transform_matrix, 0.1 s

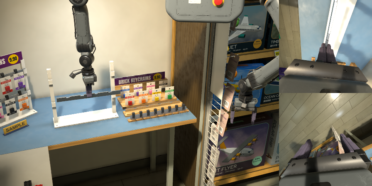R 50 -240 100, 0 0 -100, 0 100 0, 94. L 102 602 173, -1 2 -100, 88 47 0, 6. Base. Camera -1506 30 992, 89 16 -44, 17 -99 -1
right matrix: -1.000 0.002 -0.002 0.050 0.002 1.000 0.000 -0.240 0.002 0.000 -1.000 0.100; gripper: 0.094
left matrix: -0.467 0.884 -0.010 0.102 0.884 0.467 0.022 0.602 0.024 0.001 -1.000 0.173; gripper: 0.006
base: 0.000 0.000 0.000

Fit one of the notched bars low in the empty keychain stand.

left matrix: -0.467 0.884 -0.011 0.113 0.884 0.467 0.025 0.630 0.027 0.002 -1.000 0.173; gripper: 0.000
